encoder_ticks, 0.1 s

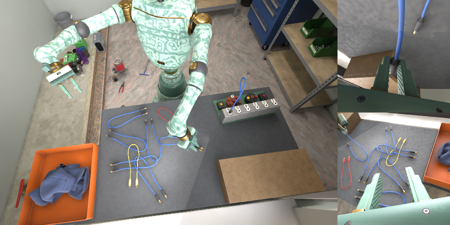R joints 98 34 -72 52 -85 80 -70, 678 -194 372, 39 71 -59, 88 -47 1, 40. L joints 95 20 -126 31 -119 90 -107, 646 431 133, 6 54 -84, -99 11 0, 14. Torso joints 393. Base. Camera 898 452 1028, -39 -24 -89, -39 92 -7
3158,2436,1227,2638,1079,2958,1250,40,3128,2272,617,2397,699,3070,827,14,393,0,0,2048

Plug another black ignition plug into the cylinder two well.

3157,2436,1228,2640,1079,2957,1252,53,3191,2304,604,2475,693,3108,827,0,394,0,0,2048
